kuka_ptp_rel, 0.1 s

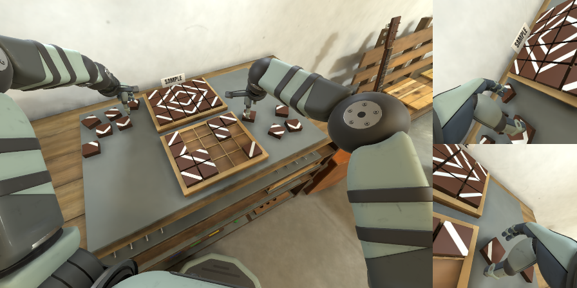R joints 115 -4 52 55 51 -11 -25, 664 -13 74, -1 0 -100, 100 5 -1, 65, tips 13 0 105, 20 78 106, 6 78 105, -8 34 55. L joints 143 21 -11 88 7 -13 -8, 592 422 89, 0 1 -100, -94 -35 0, 65, tips 13 0 105, 20 -79 105, 6 -78 106, -9 -34 56. Torso joints 635. Base. Camera 130 15 522, 61 10 -79, 17 -99 0

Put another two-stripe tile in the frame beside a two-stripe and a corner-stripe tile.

R: PTP_REL {A1 -1.56, A2 -1.82, A3 -1.30, A4 -3.80, A5 0.79, A6 -0.63, A7 0.78}
R: GRIP(65.0)
L: PTP_REL {A1 -2.28, A2 0.06, A3 -0.27, A4 -3.82, A5 3.30, A6 -2.05, A7 4.12}
L: GRIP(64.9)
